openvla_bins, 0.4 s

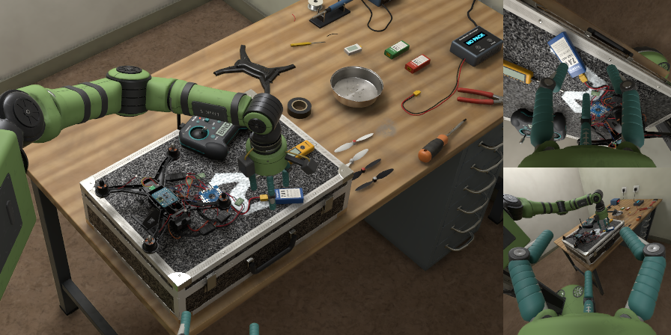R -52 239 1230, 2 -68 73, 96 -18 -20, 102. L 41 50 1790, 8 67 74, 8 73 -68, 66. Camera 2250, 3 -68 -73

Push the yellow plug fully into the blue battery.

128 128 128 128 128 128 255 128 140 140 129 134 118 166
